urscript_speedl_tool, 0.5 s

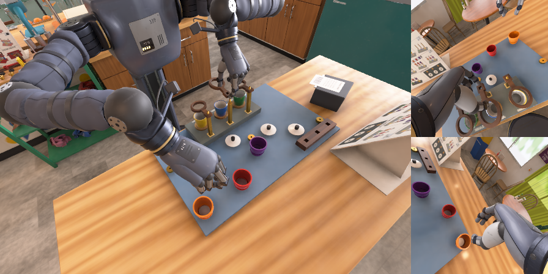R -40 391 196, 0 100 0, 93 0 -37, 31, tips 15 25 124, 24 70 125, 6 71 125, -10 40 65, -21 39 59. L 27 395 512, -24 97 3, -55 -17 82, 29, tips 15 -16 125, 16 -75 125, 7 -45 63, -10 -42 57, -22 -42 51. Base. Camera 589, -8 78 62, 99 10 0

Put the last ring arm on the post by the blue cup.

speedl(in_tool([0.000, 0.000, 0.000, 0.00, 0.00, 0.00]), a=5) # right
rq_move(162) # right
set_thumb([0.000, -0.008, 0.002]) # right
set_index([0.000, 0.003, 0.002]) # right
set_middle([0.000, 0.001, 0.002]) # right
set_ring([0.000, 0.000, 0.000]) # right
set_little([0.000, 0.000, 0.003]) # right
speedl(in_tool([-0.024, -0.002, 0.008, -0.02, 0.02, 0.00]), a=5) # left
rq_move(217) # left
set_thumb([0.000, 0.000, 0.000]) # left
set_index([0.000, 0.000, 0.000]) # left
set_middle([0.000, 0.000, 0.000]) # left
set_ring([0.000, 0.000, 0.000]) # left
set_little([0.000, 0.000, 0.000]) # left
set_base([0.000, 0.000, 0.000])
